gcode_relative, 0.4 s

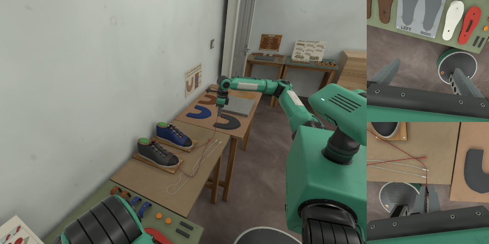R 533 -432 207, 4 5 -100, 13 -99 -5, 5. L 456 532 368, 0 0 -100, 0 -100 0, 110. Base. Camera 314 599 817, 35 -76 -54, -91 -41 -2

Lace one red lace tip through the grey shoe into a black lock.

T1 G91 G1 X58.9 Y79.0 Z-16.5 A2.6 B-0.6 C-17.4 S0.0
T2 G91 G1 X-0.3 Y-0.1 Z0.2
